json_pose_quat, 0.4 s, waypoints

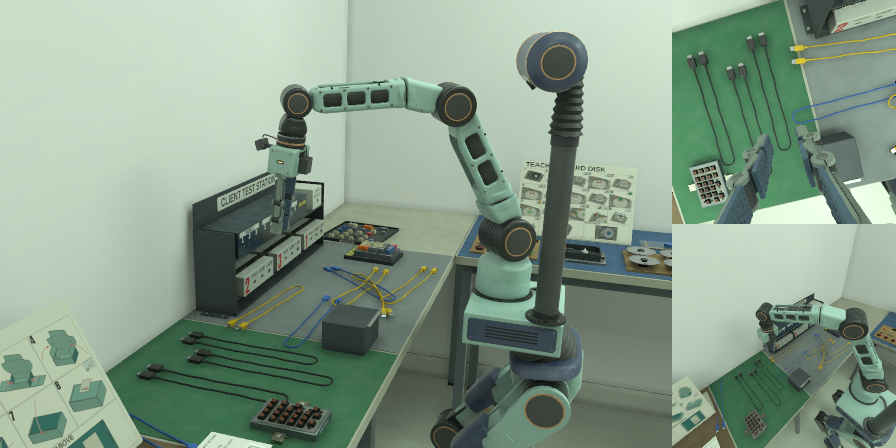R 515 265 1119, 14 0 -99, 0 -100 0, 30. Base. Camera -80 1624 1536, 31 -91 -27, -95 -33 2
{"arm": {"position": [0.515, 0.265, 1.119], "rotation": [0.001, 0.998, 0.000, 0.070], "gripper": 0.030}, "base": [0.000, 0.000, 0.000]}

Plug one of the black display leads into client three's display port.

{"arm": {"position": [0.619, 0.272, 1.005], "rotation": [0.000, 0.991, -0.001, 0.137]}}
